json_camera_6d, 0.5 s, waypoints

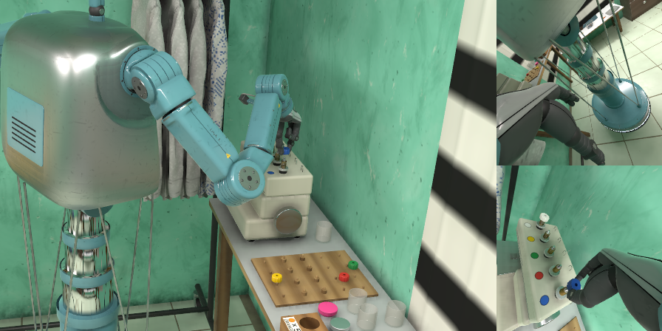R 100 -46 1947, -6 92 39, 63 -27 73, 10, tips 15 30 124, 15 64 125, 7 45 62. L -516 34 2173, -13 88 45, -61 -43 67, 96, tips 15 12 123, 21 -106 124, 4 -106 125. Base. Camera 1752, 6 -92 -40
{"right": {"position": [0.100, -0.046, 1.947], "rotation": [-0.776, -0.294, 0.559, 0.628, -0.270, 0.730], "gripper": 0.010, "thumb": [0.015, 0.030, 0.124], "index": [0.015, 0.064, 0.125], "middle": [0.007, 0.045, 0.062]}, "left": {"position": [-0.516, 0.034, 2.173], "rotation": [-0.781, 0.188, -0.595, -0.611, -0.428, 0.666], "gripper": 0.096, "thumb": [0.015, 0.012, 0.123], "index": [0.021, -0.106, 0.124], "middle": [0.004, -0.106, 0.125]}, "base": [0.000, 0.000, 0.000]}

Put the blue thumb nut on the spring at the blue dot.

{"right": {"position": [0.100, -0.041, 1.949], "rotation": [-0.776, -0.294, 0.558, 0.627, -0.272, 0.730], "gripper": 0.000, "thumb": [0.016, 0.039, 0.122], "index": [0.016, 0.056, 0.123], "middle": [0.007, 0.045, 0.062]}, "left": {"position": [-0.517, 0.034, 2.173], "rotation": [-0.781, 0.189, -0.595, -0.611, -0.428, 0.666], "gripper": 0.096, "thumb": [0.015, 0.012, 0.123], "index": [0.021, -0.106, 0.124], "middle": [0.004, -0.106, 0.125]}, "base": [0.000, 0.000, 0.000]}
